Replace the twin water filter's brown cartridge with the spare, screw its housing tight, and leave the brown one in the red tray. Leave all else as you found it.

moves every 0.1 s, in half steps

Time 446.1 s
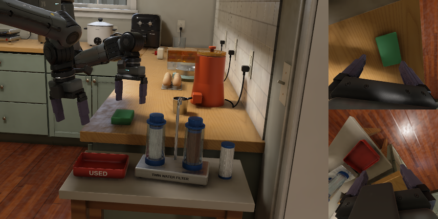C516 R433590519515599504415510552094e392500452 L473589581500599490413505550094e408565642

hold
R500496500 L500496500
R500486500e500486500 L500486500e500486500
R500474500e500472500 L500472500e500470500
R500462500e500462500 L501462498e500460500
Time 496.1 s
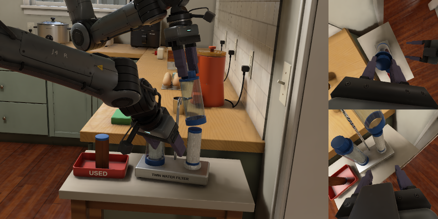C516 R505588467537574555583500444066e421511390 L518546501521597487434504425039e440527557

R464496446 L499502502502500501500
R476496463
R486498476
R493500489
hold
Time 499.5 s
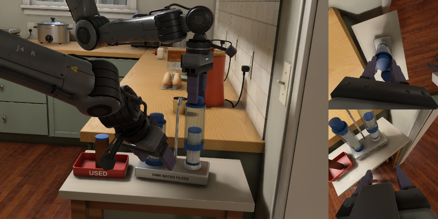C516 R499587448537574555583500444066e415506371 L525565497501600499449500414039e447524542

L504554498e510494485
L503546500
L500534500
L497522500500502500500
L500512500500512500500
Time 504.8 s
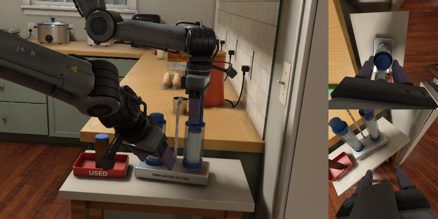C516 R499587448537574556583500444066e415506371 L525578497500600500470500404053e456518537

hold
L502500501500484500500
L502502501500444500500
L500504500500410500500
L498502499500398500500
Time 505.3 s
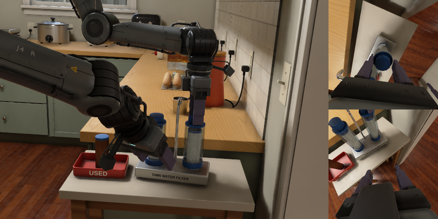C516 R499587448537574556583500444066e415506371 L525578497500600500518500402053e453520537

L500500500500396500500
L500500500500398500500
L500502500500398500500
L500500500500398500500
L500500500500398500500
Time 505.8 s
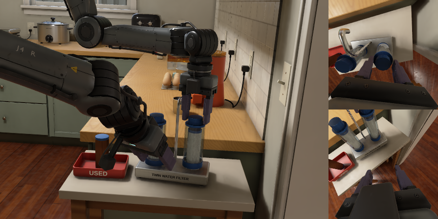C516 R499587448537574556583500444066e415506371 L525578497500600500592500462053e447523537

L500500500500396500500
L500500500501398498500
L500502500501398498500
L500500500500398500500
L502500501500398500500
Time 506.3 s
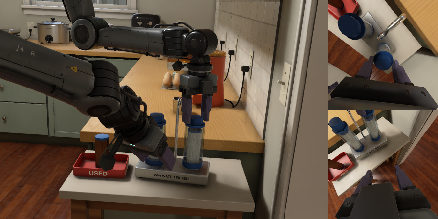C516 R499587448537574556583500444066e415506371 L525578497500600500583500556053e445524538

L502500501500398500500
L500500500500396500500
L500500500500398500500
L500502500500398500500
L500500500500398500500
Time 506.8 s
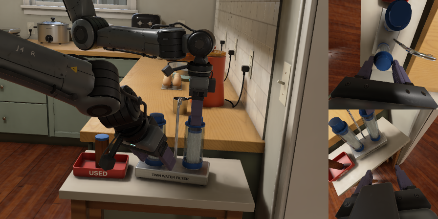C516 R499587448537574556583500444066e415506371 L525578497500600500499500600053e445524538

L501500498500398500500
L501500498500396500500
L500500500500398500500
L500500500500398500500
L500500500502398501500
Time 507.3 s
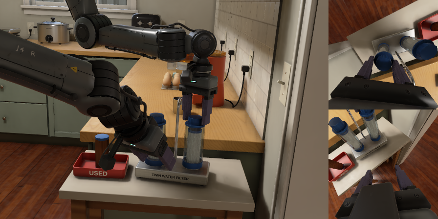C516 R499587448537574556583500444066e415506371 L525578497500600500416500554053e447522536

L500500500502398501500
L500500500500396500500
L500502500500398500500
L500502500500398500500e511488483
L500500500500398500500e504496495
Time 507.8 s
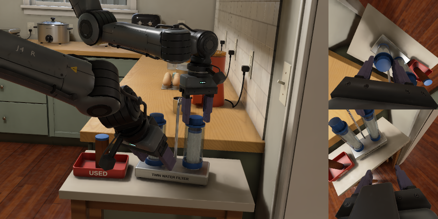C516 R499587448537574555583500444066e415506371 L525579497500600499409500459053e451519530

L499500502502398501500e502500501
L499500502502414501500e503498500
L500500500500454500500
hold
hold
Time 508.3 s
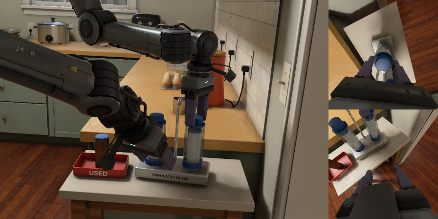C516 R499587448537574556583500444066e415506371 L525579497500600500440500420053e452519530

L500500500500500500479
hold
hold
hold
hold
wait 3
